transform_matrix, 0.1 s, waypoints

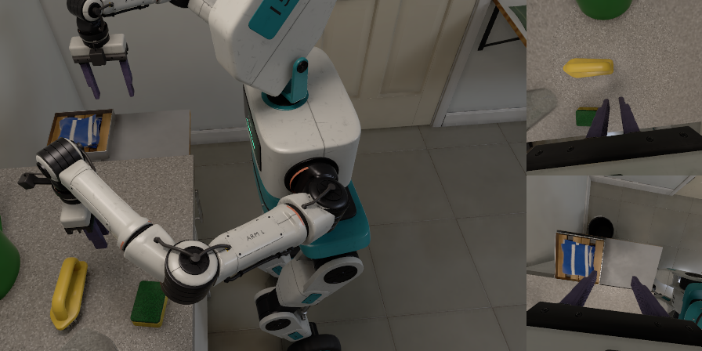R 472 -287 166, 0 0 -100, -99 11 0, 80. L 510 155 141, 0 0 -100, -10 -99 0, 23. Base. Camera 267 755 1021, -12 -61 -78, -98 20 -1
right matrix: -0.107 -0.994 0.001 0.472 -0.994 0.107 -0.002 -0.287 0.002 -0.001 -1.000 0.166; gripper: 0.080
left matrix: 0.995 -0.101 0.003 0.510 -0.101 -0.995 -0.004 0.155 0.003 0.003 -1.000 0.141; gripper: 0.023
base: 0.000 0.000 0.000

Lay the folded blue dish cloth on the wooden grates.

done
